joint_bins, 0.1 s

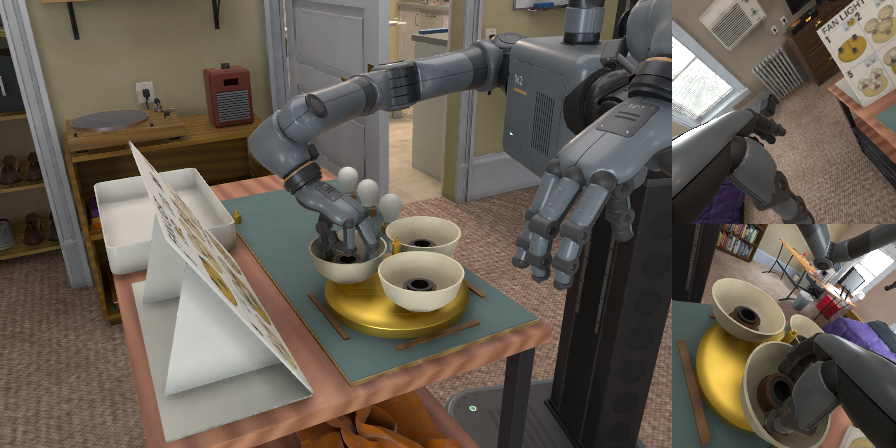R joints 89 4 -65 46 120 -88 -84, 514 181 79, -4 4 -100, -78 62 6, 52, tips 16 12 124, 27 80 124, 6 81 125, -13 40 67. L joints -23 67 64 121 75 -101 21, 351 572 277, 0 0 -100, -94 -35 1, 96, tips 17 13 122, 29 -106 123, 6 -107 125, -18 -107 121. Torso joints 574. Camera 630 1012 518, -11 -90 -41, -99 13 -3

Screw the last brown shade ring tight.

128 128 128 128 128 128 128 112 128 133 128 127 123 128 128 123 128 128 128 128 128 128 128 128 128 128 128 255 128 128 128 128 128 128 128 128 128 128 128 128 128
